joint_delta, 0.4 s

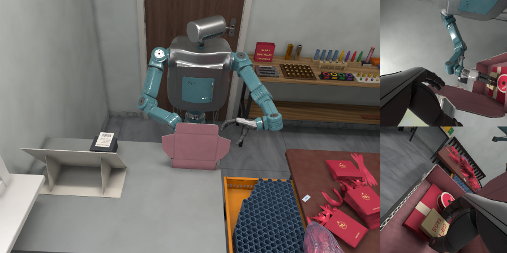R joints 59 13 -45 79 60 -75 -38, 566 -23 814, 9 -2 -100, 21 98 0, 45, tips 16 16 124, 21 76 125, 5 76 126. L joints 87 23 -37 36 116 -95 -112, 648 162 1026, 33 -61 -72, 47 77 -44, 85, tips 15 3 124, 22 -96 125, 4 -97 126. Torso joints 234. Base. Camera 1804 -42 2041, -77 0 -64, -4 100 5

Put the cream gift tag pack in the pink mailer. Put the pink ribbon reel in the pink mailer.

R523502508523509468525503t500499500i500502500m500502500 L500500500500500500500484t500491500i500509500m500510500
